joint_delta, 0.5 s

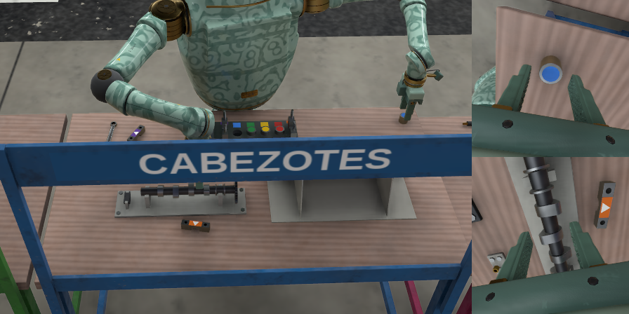R joints 86 51 -83 98 -132 110 -62, 497 -275 112, -1 0 -100, 96 -28 -1, 48. L joints 109 89 -122 109 -120 84 -109, 361 479 46, 0 -1 -100, 96 -29 0, 48. Torso joints 331. Base. Camera 1639 -571 1359, -67 24 -70, 32 95 1

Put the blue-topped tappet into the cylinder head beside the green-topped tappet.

L476487489484511455524500 B500500500
